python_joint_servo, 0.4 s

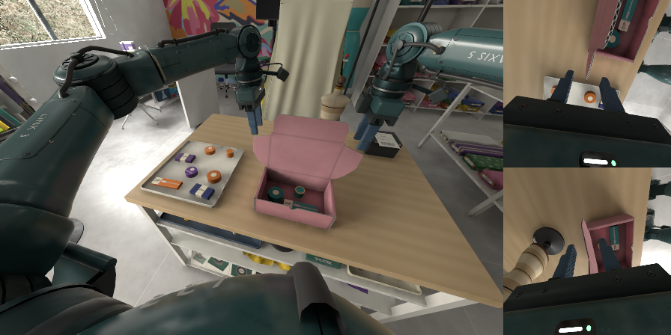R joints 112 25 -106 70 -69 91 -47, 555 -154 234, 0 1 -100, -100 1 0, 40. L joints 104 26 -93 67 107 -92 -49, 565 136 228, 0 -16 -99, -100 1 0, 46. Torso joints 297. Base. Head 16 42. Camera 109 23 481, 71 20 -67, 27 -96 0
right.servo_j([1.960, 0.439, -1.849, 1.217, -1.198, 1.587, -0.827])
right.gripper.move(0.040)
left.servo_j([1.808, 0.462, -1.615, 1.175, 1.861, -1.603, -0.847])
left.gripper.move(0.046)
torso.move(0.297)
base.move(0.000, 0.000, 0.000)
head.move(0.277, 0.738)

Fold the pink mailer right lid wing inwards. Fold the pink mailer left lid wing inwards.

right.servo_j([1.955, 0.440, -1.851, 1.213, -1.201, 1.583, -0.833])
left.servo_j([1.803, 0.460, -1.615, 1.177, 1.858, -1.597, -0.844])
head.move(0.276, 0.738)
